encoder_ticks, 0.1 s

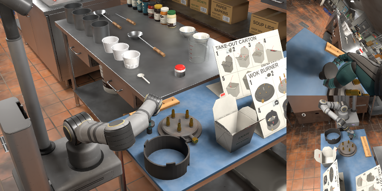R joints -96 -68 -91 130 -55 41 -31, 397 45 936, 0 0 -100, 45 89 0, 48, tips 13 10 105, 20 71 106, 6 71 105. Torso joints 575. Base. Camera -234 -1020 1906, 42 72 -55, 85 -53 -5
959,1277,1007,3524,1423,2520,1699,48,13,10,105,20,71,106,6,71,105,575,0,0,2048

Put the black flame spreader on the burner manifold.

967,1282,1029,3523,1436,2532,1703,33,14,23,103,20,65,105,6,63,104,576,0,0,2048
